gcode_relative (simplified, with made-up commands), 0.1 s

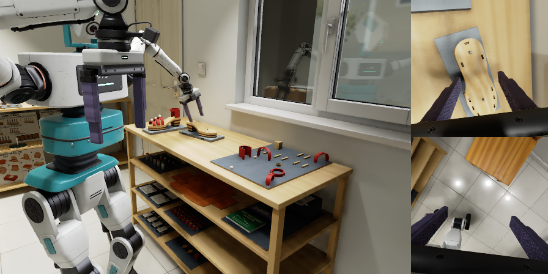R 458 -277 319, 0 0 -100, 0 -100 0, 128. L 133 761 118, 16 32 -93, 45 82 36, 75. Base. Camera 867 -733 472, -39 88 -28, 91 41 1

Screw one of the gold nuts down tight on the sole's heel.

T2 G91 G1 X0.4 Y0.2 Z2.0
